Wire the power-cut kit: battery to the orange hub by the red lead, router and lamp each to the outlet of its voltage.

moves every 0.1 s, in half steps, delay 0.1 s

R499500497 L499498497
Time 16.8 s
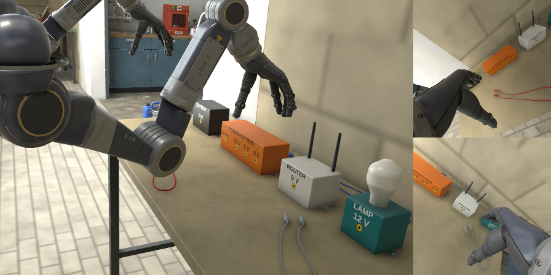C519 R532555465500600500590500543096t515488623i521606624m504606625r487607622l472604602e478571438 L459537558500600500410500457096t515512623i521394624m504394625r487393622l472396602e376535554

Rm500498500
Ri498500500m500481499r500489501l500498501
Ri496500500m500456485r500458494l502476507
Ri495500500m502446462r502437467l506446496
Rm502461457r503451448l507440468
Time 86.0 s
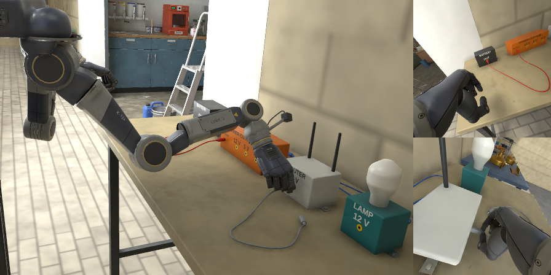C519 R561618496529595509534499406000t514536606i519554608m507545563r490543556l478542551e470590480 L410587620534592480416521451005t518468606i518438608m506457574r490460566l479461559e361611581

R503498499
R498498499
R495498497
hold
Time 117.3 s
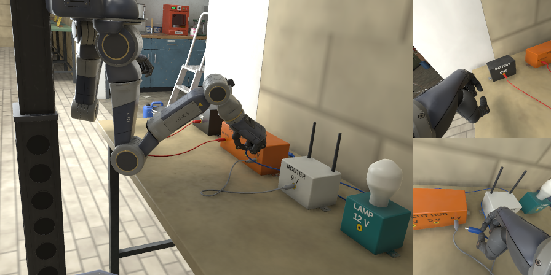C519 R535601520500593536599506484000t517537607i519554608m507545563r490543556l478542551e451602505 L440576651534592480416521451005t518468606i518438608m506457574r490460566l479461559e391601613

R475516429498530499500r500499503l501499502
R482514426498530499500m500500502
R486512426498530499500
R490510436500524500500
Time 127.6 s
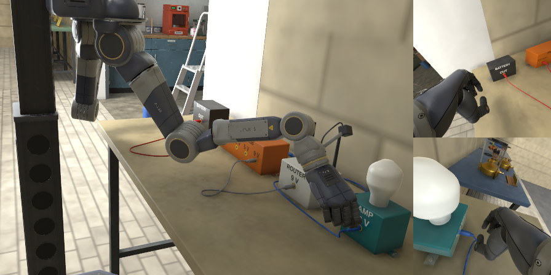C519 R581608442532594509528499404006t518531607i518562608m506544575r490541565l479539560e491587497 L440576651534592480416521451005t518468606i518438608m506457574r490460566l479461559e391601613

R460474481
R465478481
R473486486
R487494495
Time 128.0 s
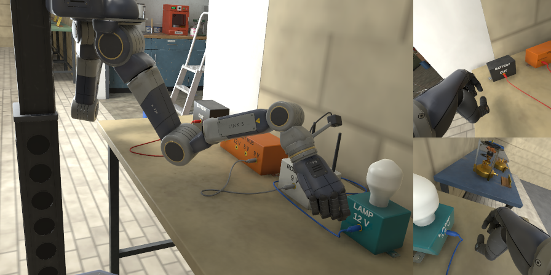C519 R573603438532594509528500404006t518532607i518562608m506544575r490540566l479539560e489588496 L440576651534592480416521451005t518468606i518438608m506457574r490460566l479461559e391601613

hold
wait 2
R498498499
R490496513500496500500
R477490535500490500500
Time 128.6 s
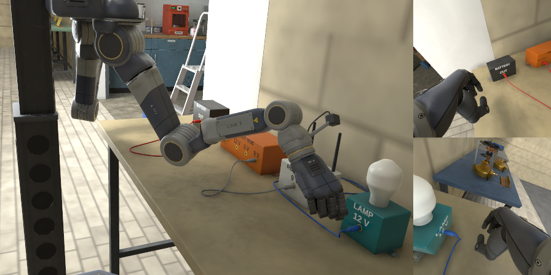C519 R572602437531595509528500404006t518532607i518562608m506544575r490540566l479539560e488589496 L440576651534592480416521451005t518468606i518438608m506457574r490460566l479461559e391601613

R463486562501480498500
R449482586501472498500
R441482598501470498500
R442482605503468499500
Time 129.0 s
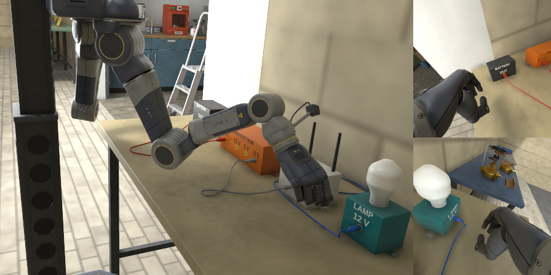C519 R564599450531594513541499409006t518532607i518562608m506544575r490540566l479539560e480594500 L440576651534592480416521451005t518468606i518438608m506457574r490460566l479461559e391601613

R443482606503468499500
R445482607503470499500
R447482608503470499500
R450484610503470499500
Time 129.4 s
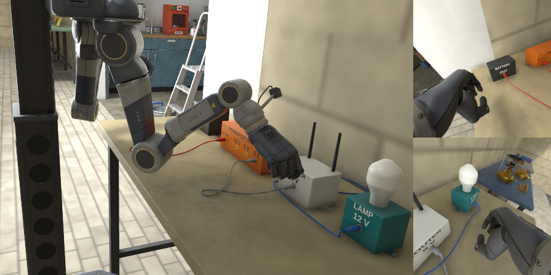C519 R552595474528594521561499421006t518532607i518562608m506544575r490540566l479539560e467600505 L440576651534592480416521451005t518468606i518438608m506457574r490460566l479461559e391601613

R454486612502472501500
R459488615502472501500
R466488615503472499500
R474488617503472499500
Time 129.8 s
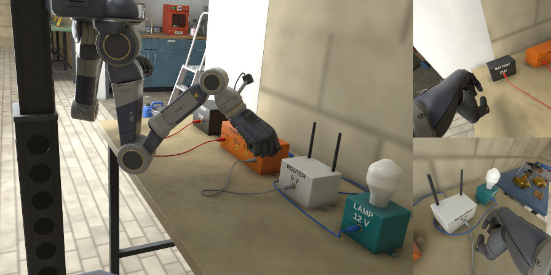C519 R542592499523594527577499436006t518532607i518562608m506544575r490540566l479539560e456602507 L440576651534592480416521451005t518468606i518438608m506457574r490460566l479461559e391601613

R486490617503468499500
R500492617504466500500
R517492611504462500500
R533492601503456499500
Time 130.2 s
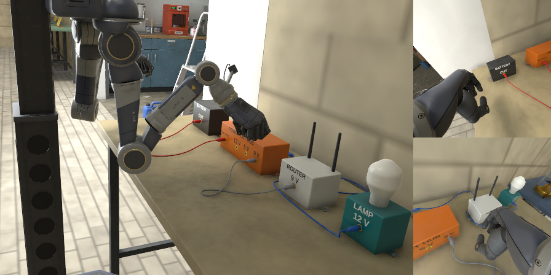C519 R538590525517593533589500455006t518532607i518562608m506544575r490540566l479539560e456602508 L440576651534592480416521451005t518468606i518438608m506457574r490460566l479461559e391601613

R547494589503452499500e558486509
R556498578504452500500e563482508
R564500571505452499500
R574502570505454499500
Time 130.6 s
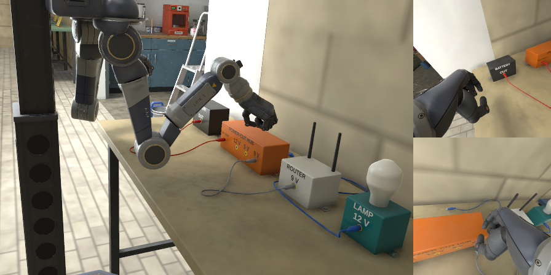C519 R547589546504592538599501489006t518532607i518562608m506544575r490540566l479539560e469598511 L440576651534592480416521451005t518468606i518438608m506457574r490460566l479461559e391601612

R583504568503456499500
R591508566503460499500
R595516564505466499500
R594528561505468499500
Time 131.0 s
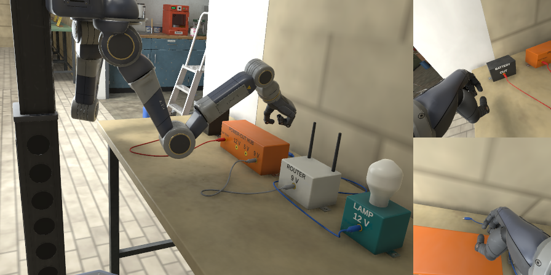C519 R562590560491592539598501519006t518532607i518562608m506544575r490540566l479539560e486590515 L440576651534592480416521451005t518468606i518438608m506457574r490460566l479461559e391601613

R584546555503472499500
R569572544501482498500
R550588530502490497500
R527582514
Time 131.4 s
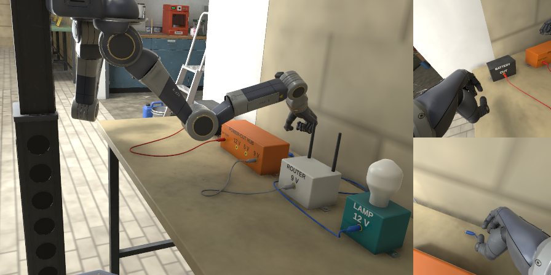C519 R582601575481591538590502543006t518532607i518562608m506544575r490540566l479539560e500578519 L440576651534592480416521451005t518468606i518438608m506457574r490460566l479461559e391601613

R511562502501500498500
R504540498
R502522497
R499510497
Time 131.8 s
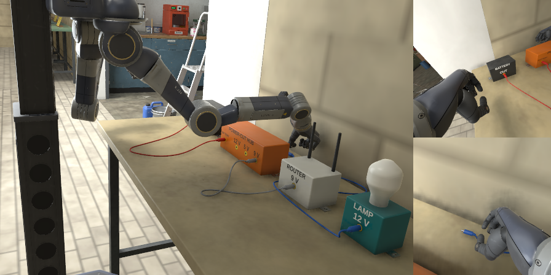C519 R586615577480590538589501545006t518532607i518562608m506544575r490540566l479539560e501576520 L440576651534592480416521451005t518468606i518438608m506457574r490460566l479461559e391601613

hold
hold
R496506507500498500500
R494516517500496500500
